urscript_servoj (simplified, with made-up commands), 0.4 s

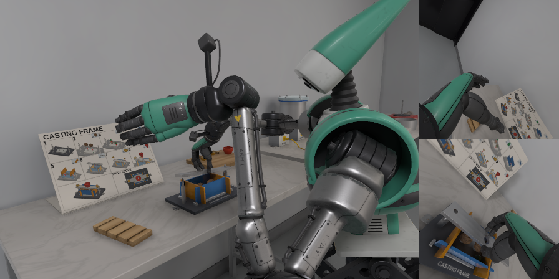R joints 86 47 -72 117 47 -112 84, 498 -199 112, -8 -15 -98, 86 -52 1, 31, tips 15 23 124, 24 71 125, 6 68 125, -10 43 56, -22 42 50. L joints 39 42 17 141 49 -93 109, 466 253 372, 68 -70 -23, -69 -71 14, 96, tips 15 12 123, 21 -106 124, 4 -106 125, -13 -107 122, -28 -104 102. Torso joints 226. Base. Camera 156 823 455, 29 -93 -21, -96 -29 -4
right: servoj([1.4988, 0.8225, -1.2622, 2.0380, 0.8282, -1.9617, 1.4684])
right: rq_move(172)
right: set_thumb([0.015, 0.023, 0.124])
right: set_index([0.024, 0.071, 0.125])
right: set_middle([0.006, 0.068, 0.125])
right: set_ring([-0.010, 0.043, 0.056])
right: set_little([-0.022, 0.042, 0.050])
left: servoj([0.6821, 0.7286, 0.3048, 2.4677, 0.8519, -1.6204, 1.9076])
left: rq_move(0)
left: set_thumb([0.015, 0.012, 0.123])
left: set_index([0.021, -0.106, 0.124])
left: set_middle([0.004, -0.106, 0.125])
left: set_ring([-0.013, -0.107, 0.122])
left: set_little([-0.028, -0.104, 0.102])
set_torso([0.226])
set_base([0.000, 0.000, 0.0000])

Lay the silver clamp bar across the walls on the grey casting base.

right: servoj([1.5748, 0.8094, -1.3359, 2.0200, 0.8646, -1.9693, 1.4743])
right: rq_move(213)
right: set_thumb([0.017, 0.044, 0.118])
right: set_index([0.023, 0.058, 0.122])
right: set_middle([0.005, 0.060, 0.122])
right: set_ring([-0.010, 0.042, 0.056])
right: set_little([-0.021, 0.041, 0.051])
left: servoj([0.6833, 0.7289, 0.3061, 2.4693, 0.8532, -1.6219, 1.9084])
set_base([0.000, 0.000, 0.0001])
